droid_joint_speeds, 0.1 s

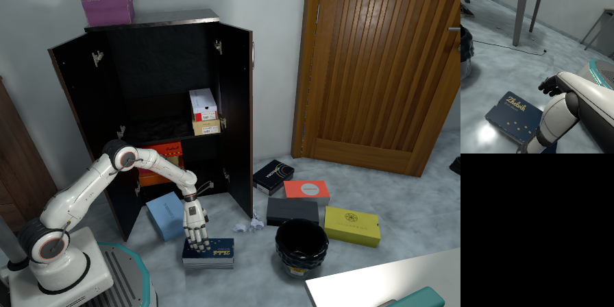R joints -14 59 84 -56 74 145, 639 -4 201, 20 -9 -98, -55 -84 -3, 136, tips 21 -22 172, 30 155 173, 5 155 175, -18 156 169, -40 152 142. Torso joints 25. Base. Camera 207 -852 1315, 48 67 -56, 79 -61 -5

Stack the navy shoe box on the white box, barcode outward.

[0.02, 0.16, -0.09, 0.10, -0.05, 0.18, 0.00, 0.000, 0.000, 0.000, 0.000, 0.000, 0.000, 0.000, 0.000, 0.000, 0.000, 0.000, 0.000, 0.000, 0.000, 0.000, 0.000, 0.000, 0.000, 0.00]
